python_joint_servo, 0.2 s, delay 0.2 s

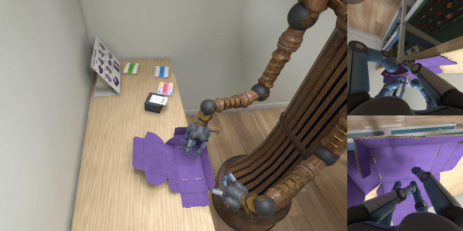R joints 8 2 -31 104 8 -86 -18, 589 -3 81, 26 23 -94, 70 62 35, 0, tips 0 27 161, 34 5 189, -1 36 191, -33 4 189. L joints 17 -14 8 104 46 -87 -127, 487 230 30, 33 -61 -72, 30 79 -53, 15, tips 0 0 179, 35 0 132, 0 -34 132, -34 0 132. Torso joints 560. Base. Camera 846 663 1107, -14 -67 -73, -99 16 5
right.servo_j([0.140, 0.041, -0.534, 1.815, 0.136, -1.507, -0.312])
right.gripper.move(0.000)
right.move_thumb(0.000, 0.027, 0.161)
right.move_index(0.034, 0.005, 0.189)
right.move_middle(-0.001, 0.036, 0.191)
right.move_ring(-0.033, 0.004, 0.189)
left.servo_j([0.290, -0.238, 0.143, 1.811, 0.800, -1.523, -2.219])
left.gripper.move(0.015)
left.move_thumb(0.000, 0.000, 0.179)
left.move_index(0.035, 0.000, 0.132)
left.move_middle(0.000, -0.034, 0.132)
left.move_ring(-0.034, 0.000, 0.132)
torso.move(0.560)
base.move(0.000, 0.000, 0.000)

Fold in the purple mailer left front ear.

right.servo_j([0.143, 0.025, -0.529, 1.776, 0.133, -1.448, -0.329])
right.move_thumb(0.000, 0.029, 0.160)
right.move_index(0.032, 0.005, 0.189)
right.move_middle(-0.001, 0.032, 0.190)
right.move_ring(-0.032, 0.004, 0.189)
left.servo_j([0.285, -0.241, 0.134, 1.817, 0.797, -1.515, -2.207])
left.move_thumb(0.000, 0.000, 0.178)
left.move_ring(-0.035, 0.000, 0.132)
